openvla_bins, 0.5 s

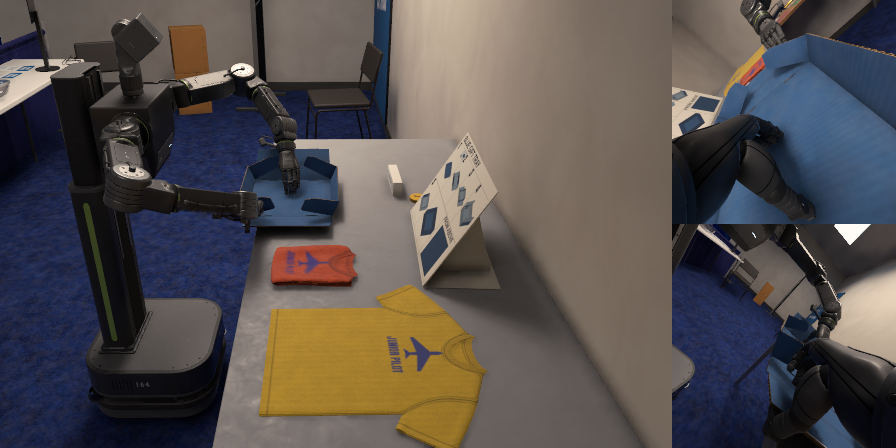R -255 -4 1704, -1 66 75, -2 -75 66, 28, tips 13 11 91, 13 67 91, 5 37 62, -8 34 56, -18 33 50. L -168 -127 1962, 1 90 44, -20 -43 88, 81, tips 13 9 103, 18 -89 104, 3 -90 105, -10 -90 102, -23 -88 86. Base. Camera 808, 1 -89 -46

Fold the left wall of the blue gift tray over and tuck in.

146 113 126 123 128 127 86 128 128 128 128 128 128 128 128 128 128 128 128 128 128 128 128 128 128 128 128 128 254 128 128 128 128 128 128 128 128 128 128 128 128 128 128 128 128 128 128
